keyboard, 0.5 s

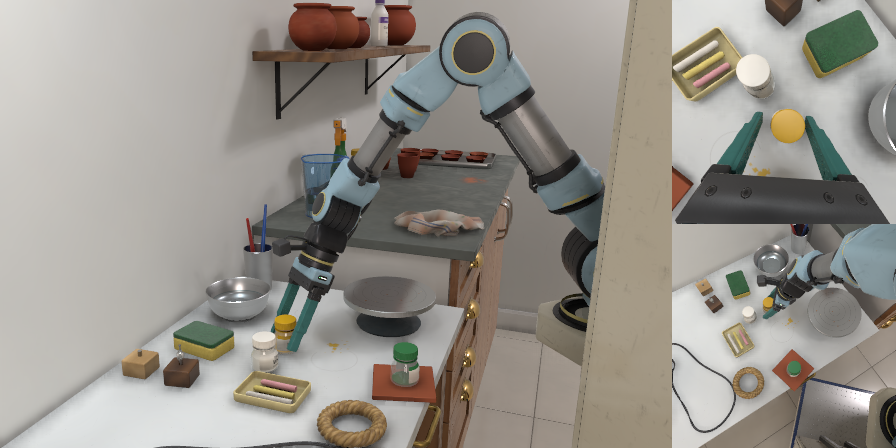R -88 521 1033, -37 90 -21, -48 0 88, 62. Camera 549, 0 29 96, 100 -1 0

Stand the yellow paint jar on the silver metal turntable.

> x12
